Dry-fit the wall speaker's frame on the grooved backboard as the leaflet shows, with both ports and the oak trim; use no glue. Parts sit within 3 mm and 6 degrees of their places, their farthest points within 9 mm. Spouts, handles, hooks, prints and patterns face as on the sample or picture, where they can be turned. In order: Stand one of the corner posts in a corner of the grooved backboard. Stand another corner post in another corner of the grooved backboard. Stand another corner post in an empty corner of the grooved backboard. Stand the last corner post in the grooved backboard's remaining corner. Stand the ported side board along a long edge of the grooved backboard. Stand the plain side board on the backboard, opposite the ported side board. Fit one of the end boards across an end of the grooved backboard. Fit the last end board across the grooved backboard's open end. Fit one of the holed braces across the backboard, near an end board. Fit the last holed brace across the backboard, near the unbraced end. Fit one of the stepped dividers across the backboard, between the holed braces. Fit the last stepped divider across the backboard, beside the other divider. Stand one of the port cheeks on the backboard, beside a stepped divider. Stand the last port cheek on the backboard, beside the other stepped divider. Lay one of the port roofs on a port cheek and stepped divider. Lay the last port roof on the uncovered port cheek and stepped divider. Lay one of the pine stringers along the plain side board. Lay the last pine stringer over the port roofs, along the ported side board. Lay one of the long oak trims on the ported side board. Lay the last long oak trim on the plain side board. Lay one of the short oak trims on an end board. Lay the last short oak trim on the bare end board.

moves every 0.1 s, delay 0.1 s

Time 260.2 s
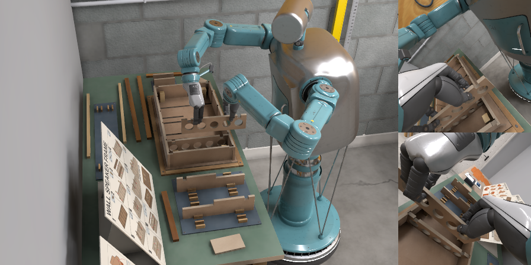C538 R500759604500600500516500401003t514538624i519556624m504556625e516718695 L531759608500600501516501401003t515462624i522445625m503444624e577724530

hold
hold
R497500509501500500500 L497500509501500500500
R492500520502500500500 L492500520502500500500
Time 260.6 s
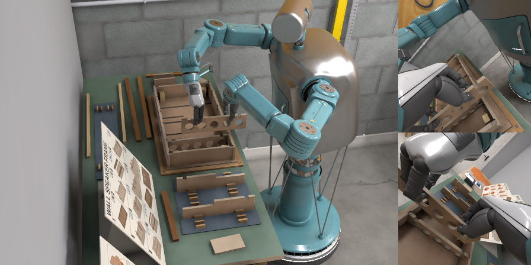C538 R500759604500600500515500401003t514538624i519556624m504556625e517718695 L531759608500600501516501401003t515462624i522445625m503444624e577724530

R486500534503499500500 L486500535503499500500
R483501544505499500500 L483499545504499501500
R481501551506499501500e495496535 L481500552505499501500e463494526
R480500553506499501500e497495535 L480500554506499501500e463494530
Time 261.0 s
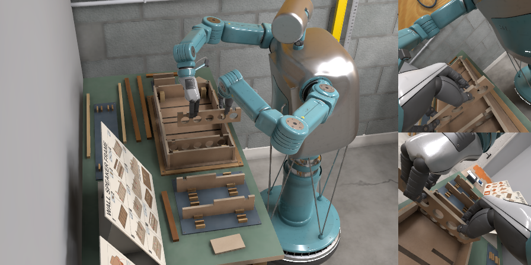C538 R494759619499600505516505402003t514538624i519556624m504556625e514718708 L525759624499600505517505402003t515462624i522445625m503444624e562722539

R479500553506499500500e498497534 L480500554506499501500i498524488m502511495e465495534
R479501553506499500500e499500532 L480500554506499500500e467498535
R479501553506499500500e501500530 L479500554506499501500e469498537
R479500553506499501500e502500529 L479500554506499501500e472499539
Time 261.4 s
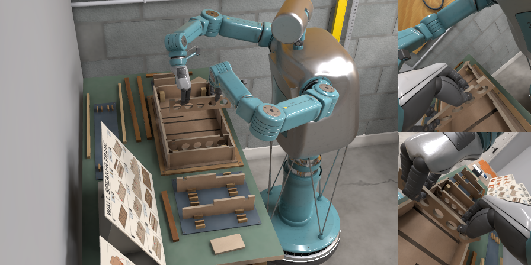C538 R486759642499599513518513402003t514538624i519556624m504556625e513717721 L517759646499599513518513403003t514462624i520445625m505444624e548720554

R480500553506499501500e503500527 L480500554506499501500i499523488m500510495
R480501553506499500500t504532484i501478490e504500525 L480500554506499501500
R480502552506499500500e504501522 L480500553506499501500
R481503548506499501500e504502519 L481502549506499501500
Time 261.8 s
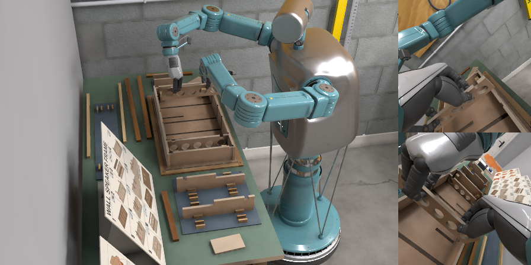C538 R478759664498598520519520404003t514538624i519556625m504556625e515717732 L508759669498598521519521404003t515463624i521445625m505444624e538721572

R487509533e502503513 L487509534504499501500
R493515517502500500500 L493515518
R497512505 L498512506
R499505501
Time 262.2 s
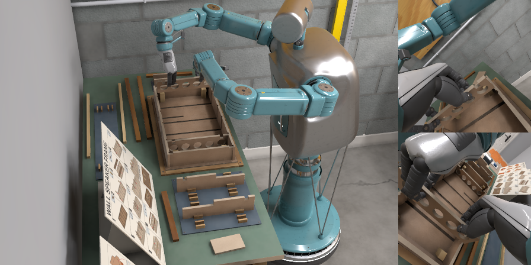C538 R473764676497597524520525405003t515538624i520556625m504556625e515720736 L504763681497597525520525405003t515463624i522445625m505444624e535724580

hold
hold
hold
R499504500501500500500 L500503499501500500500
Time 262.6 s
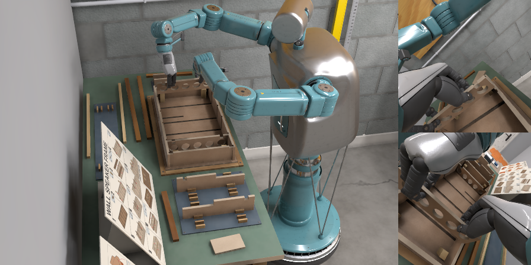C538 R473764676497597525520525405003t515538624i520556625m504556625e515720736 L503763681497597525520525405003t515463624i522445625m505444624e535725580

R500507500502501500500 L500506499502501499500
R500508499 L500508499
R499507499500500499500 L500506500
L500503500
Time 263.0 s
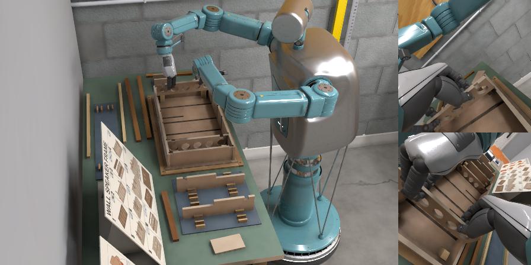C538 R473767676498597526519526405003t515538624i520556625m504556625e515721736 L503766681498596527520527406003t515463624i522445625m505444624e535727579

R500502500500500500500 L500502500
R499501500500500501500 L499502500500500501500
R497501500500500501500 L498502500
R498501500500500502500 L499502500499500502500
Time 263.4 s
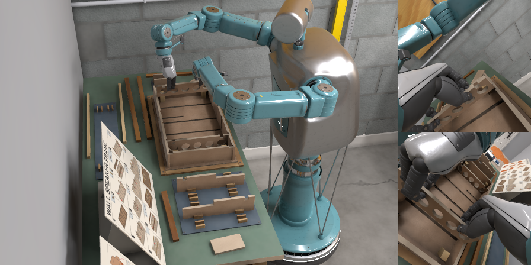C538 R473767676498597526519526405003t515538624i520556625m504556625e515721736 L503767681497596527520527406003t515463624i522445625m505444624e535728579

R500501500500500503500 L500503499499500502500
R501501498 L501503498
R500501497499500501500 L501501497499500501500
R500500500494500499500 L500500500494500499500
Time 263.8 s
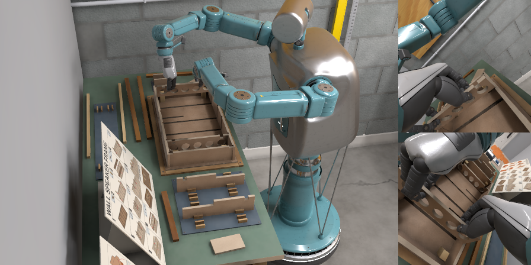C538 R473768675495597526518526405003t515538624i520556625m504556625e515721737 L503768680495596526519526405003t515463624i522445625m505444624e535727578

R499500505489500498500 L499500506489500498500
R498501509486500498500 L499501510486500498500
R498502510486500498500 L499503510486500498500t506467483
R498504509488500498500 L498504509488500498500
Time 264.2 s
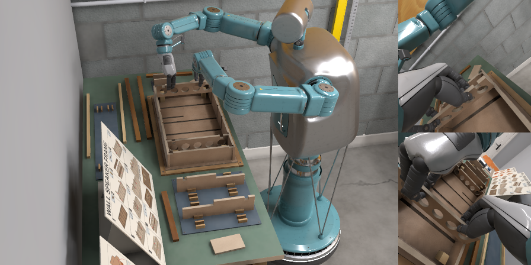C538 R473768677498600508519509402003t515538624i520556625m504556625e517726744 L503768683498600509520509402003t515463624i522445625m505444624e534722588

R498506509490500498500 L499505509489501498500
R498505506493500499500 L499504506
L500503503497500499500
L500502500
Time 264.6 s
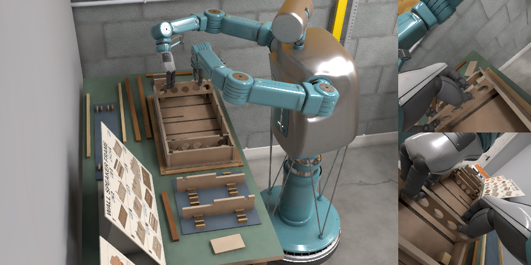C538 R472769679499600498519498402003t515538624i520556625m504556625e518729748 L503769685500600499520499402003t515463624i522445625m505444624e534720595

L500502500500500500500
hold
hold
R499509500 L500508500
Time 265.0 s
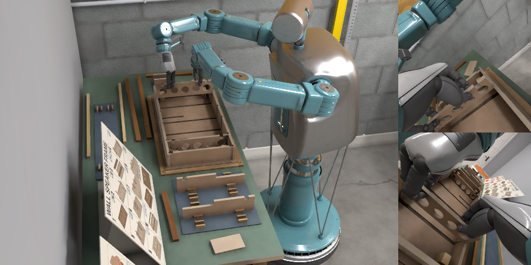C538 R472769679499600498519498402003t515538624i520556625m504556625e518729748 L502769685500600499520499402003t515463624i522445625m505444624e534720596

R499516500499500500500e500504501 L500515501500500499500e497514500
R499522501 L499521501e497518500
R499523501 L499523501
R499523500 L500522500500500500500
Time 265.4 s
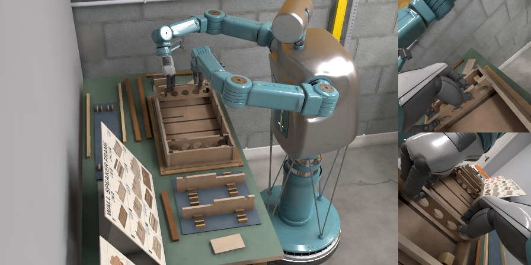C538 R472775679499600497519497402003t515538624i520556625m504556625e519732749 L502775685500600498520498402003t515463624i522446625m505444624e533725596

R499522500 L500521500e499515498
R499520500 L500519500e499517499
R499517500 L500516500e499516500
R499513501 L500512501e499511500
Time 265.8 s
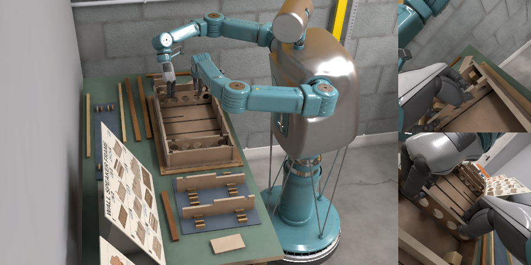C538 R472782679499600497519497402003t515538624i520556625m504556625e519735749 L502782685500600498520498402003t515463624i522445625m505444624e532730596

R500510501 L501509501
R500508501 L501507501
R500507500 L501506500
R500507500 L501506500
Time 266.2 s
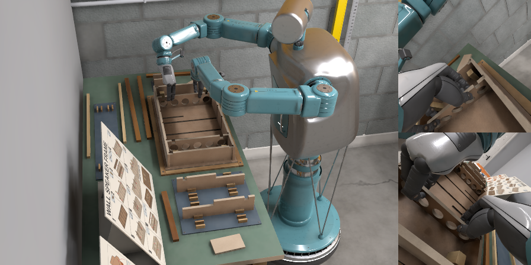C538 R472784679499600497519497402003t515538624i520556625m504556625e519736749 L502784685500600498520498402003t515463624i522446625m505444624e532732595

R500506500 L501506501
hold
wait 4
R499503500 L500502500
R499501500t502525489i500484493m500491496 L500500500t505474488i498517492m500507496
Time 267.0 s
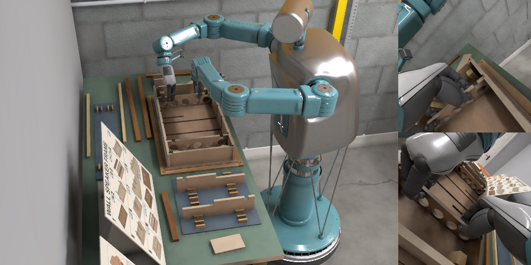C538 R472785679499600497519497402003t515538624i520556625m504556625e519736749 L503784685500600498520498402003t515463624i522446625m505444624e532732595

R499500500t500509497i500494498m500497499 Lt501491497i499506498m500503499
R500500500500500501500t500499500i499500500m500501500 Lt500501500i501500500m500499500
Rt500499500i499501500 Lt500501500i501499500m500499500
Rt500499500i500502500m500502500 Lt500501500i501499500m500498500
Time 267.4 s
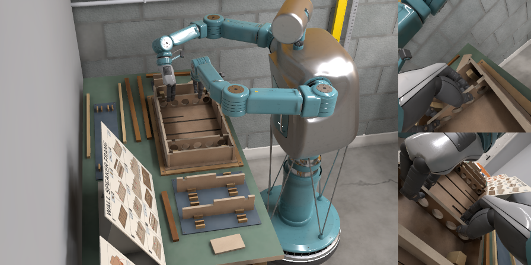C538 R472784679499600497519497402007t515536624i520557625m504558625e519736750 L503784685500600498520498402007t515465624i521444626m505443625e532732595

Rt500498500i500502500m500502500 Lt500502500i500498500m500498500
Rt500494500i500505500m500506500 Lt501505500i500494500m500495500
Ri500505500m500504500 Li500493499m499495500
Rt500497500 Li500495500m499497501
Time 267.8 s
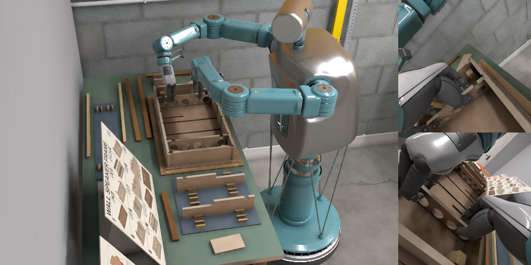C538 R472784679499600497519497402016t515531624i520562625m504562625e519736750 L503785685500600498520498402016t515469624i522439625m505438624e532732595

Ri501501500m501501500 Lt500501500
Lm500499500
hold
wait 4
R500491500 L500490500
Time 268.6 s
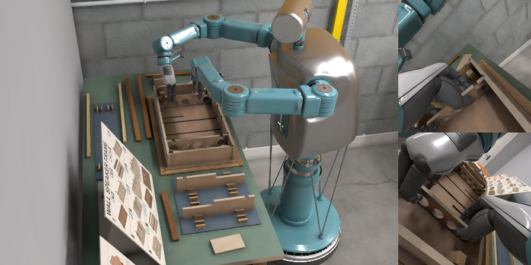C538 R472784679499600497519497402018t515530624i521563625m504563625e519736750 L503785685500600498520498402019t515470624i522436626m505437625e532732595

R501481502500501500500t500499500i500501500m500501500 L500481499500499500500m499499500
R508473513500506500500 L500476492500494500500
R517472526501511499500e519484533 L500479483500488500500
R523474537501516499500e530485545 L500486476500483500500
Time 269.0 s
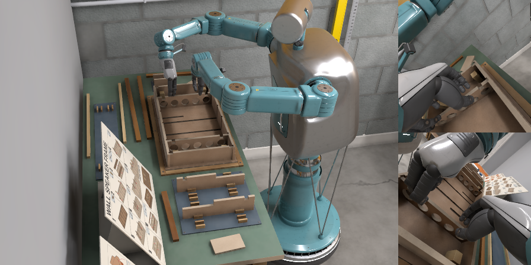C538 R475775684498600497511498401019t515530624i521564625m504564625e523732757 L502776681500600499528499404019t515470624i522436626m504436625e533727591

R527479541500518499500e538488548 L501494473500481500500
R529481544500519499500 L501499472500481500500
R529481544501519499500 L501500472500481500500
R529481544501519499500 L500500472500480500500
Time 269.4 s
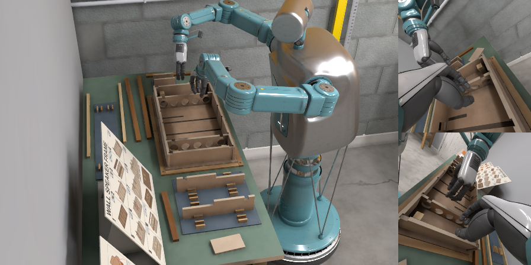C538 R487766702498600498484498401020t515529624i521564625m504564625e540728776 L503775670500600499553499415019t515470624i522436626m504436625e536720580

R528481544501519499500 L500500471500480500500
R528481543501519498500 L500500472500480499500e509487481
R526483540501518499500 L500500472500480499500e509489482
R520486532501514499500 L500499472500480500500
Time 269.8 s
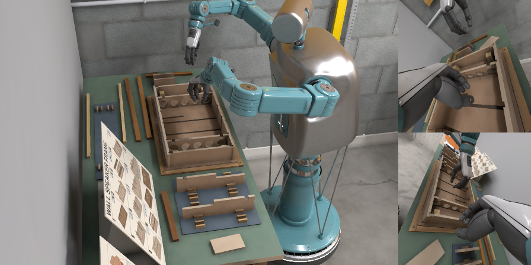C538 R497759718499600499461499408020t515529624i521564625m504564625e555729785 L503775660501600499572499431019t515470624i522436626m504436625e539717574

R514491523501510499500 L501499472500480500500
R507495511 L500500472500480500500
L500500472499480500500
R500500500 L500500471499481499500
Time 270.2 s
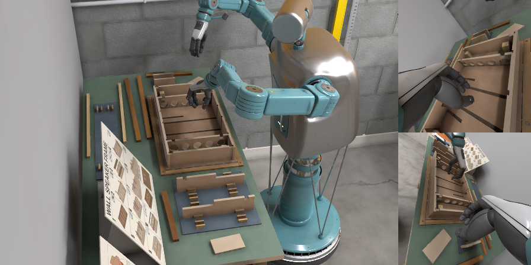C538 R502756726500600500450500414020t515529624i521564625m504564625e565731789 L503774646500600500591500458019t515470624i522436626m504436625e543714565

L500500471500481499500
L500500472500480500500e508494489
L501500472500480500500
L501499472499481500500
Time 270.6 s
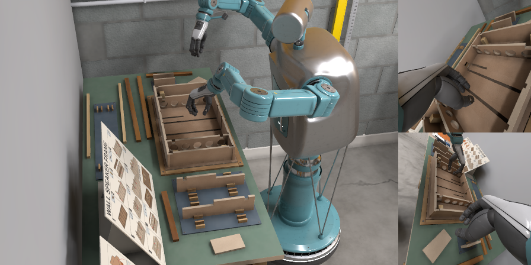C538 R502756726500600500450500413020t515529624i521564625m504564625e565731789 L503774635501600501599499485019t515470624i522436626m504436625e546713560

L500500472499481500500
L500500472499480500500
L501500472500480500500
L501500472500480500500e507495492
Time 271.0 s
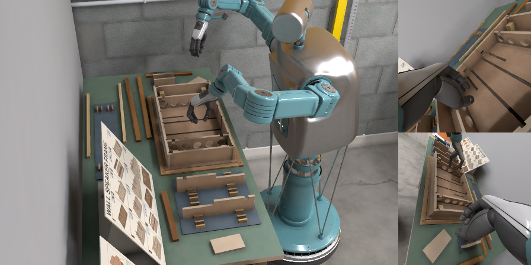C538 R502756726500600500450500413020t515529624i521564625m504564625e565731789 L503774623501600500599499513019t515470624i522436626m504436625e549712556

L500500472500481499500
L500499472499481499500
L500500472499480500500
L500500472500480500500
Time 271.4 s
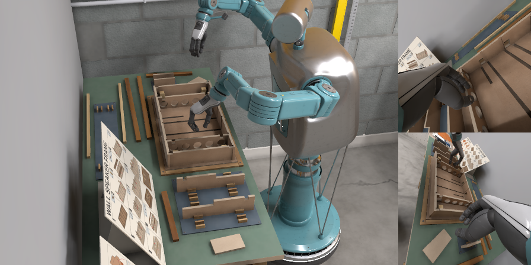C538 R502756726500600500450500413020t515529624i521564625m504564625e565731789 L503774611501600500591499540019t515470624i522436626m504436625e552711553

L500500472500481500500
L501499472500481500500
L501499472499480500500
L500500472499480500500e504499495
